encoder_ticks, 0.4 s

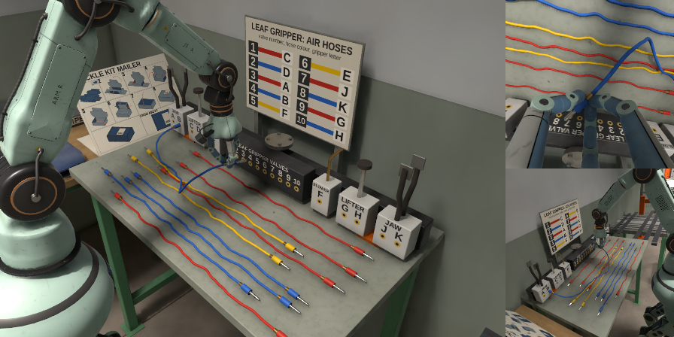R joints 5 18 109 -1 43 -75, 456 -47 148, 5 -2 -100, 33 94 -1, 5, tips 0 -16 146, 4 6 145, -7 5 143. Torso joints 290. Base. Camera -171 -789 752, 59 60 -54, 71 -70 0
2107,2254,3287,2040,2542,1191,5,0,-16,146,4,6,145,-7,5,143,290,0,0,2048

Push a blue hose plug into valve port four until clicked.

2034,2390,3189,2042,2534,984,5,0,3,135,-16,-9,128,10,-6,130,290,0,0,2048
